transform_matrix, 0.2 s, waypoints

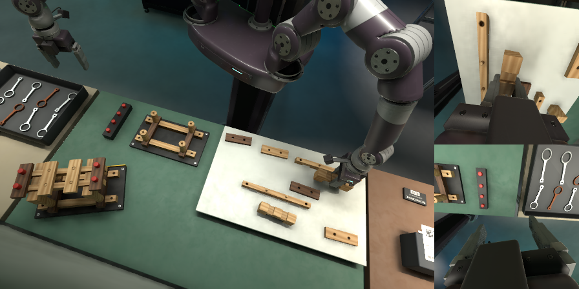R 511 -396 225, 0 0 -100, 64 -77 0, 94. L 131 553 61, 0 1 -100, 94 34 0, 30. Base. Camera 650 388 819, -38 -28 -88, -67 74 5
right matrix: 0.769 0.639 -0.001 0.511 0.639 -0.769 -0.002 -0.396 -0.002 0.001 -1.000 0.225; gripper: 0.094
left matrix: -0.338 0.941 0.000 0.131 0.941 0.338 0.009 0.553 0.008 0.003 -1.000 0.061; gripper: 0.030
base: 0.000 0.000 0.000

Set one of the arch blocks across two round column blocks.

right matrix: 0.769 0.639 -0.001 0.511 0.639 -0.769 -0.001 -0.395 -0.002 0.000 -1.000 0.225
left matrix: -0.322 0.947 0.005 0.134 0.947 0.322 -0.001 0.546 -0.003 0.005 -1.000 0.063; gripper: 0.020
base: 0.000 0.000 -0.001
